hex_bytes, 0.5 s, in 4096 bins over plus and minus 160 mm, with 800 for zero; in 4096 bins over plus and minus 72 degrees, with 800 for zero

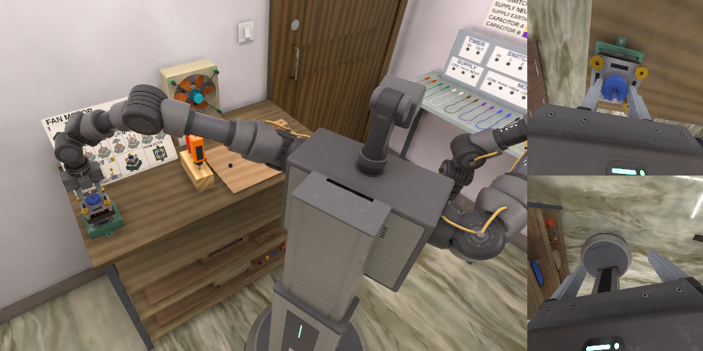R 580 848 727, 0 100 0, 81 0 -58, 110. L -548 813 766, 0 100 0, 83 0 56, 43. Base. Camera 1762, 2 67 74, 100 -2 0

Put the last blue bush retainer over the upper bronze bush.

8008008008008008000007FE80A839800800800B5D800800800
